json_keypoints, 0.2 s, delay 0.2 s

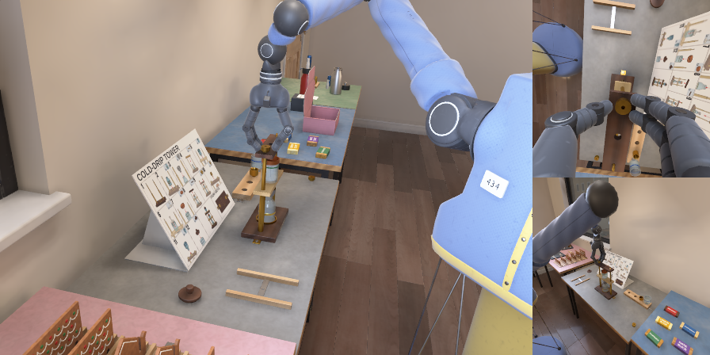R 439 -577 310, 0 1 -100, 79 -61 -1, 28, tips 0 -26 177, 15 25 178, -15 25 178. Base. Camera 1035 493 744, -45 -80 -40, -88 47 6
{"arm": {"points": [439.3, -577.6, 429.6, 420.0, -562.2, 309.8, 457.8, -591.4, 309.5], "thumb": [0.0, -25.7, 176.8], "index": [15.2, 24.5, 177.8], "middle": [-15.2, 24.6, 178.3]}, "base": [0.0, 0.0, 0.000]}

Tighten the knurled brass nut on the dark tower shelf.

{"arm": {"points": [440.0, -579.2, 429.3, 414.9, -579.2, 309.5, 462.6, -578.8, 309.0], "thumb": [0.0, -25.9, 176.7], "index": [15.2, 25.0, 177.8], "middle": [-15.2, 24.4, 178.4]}}
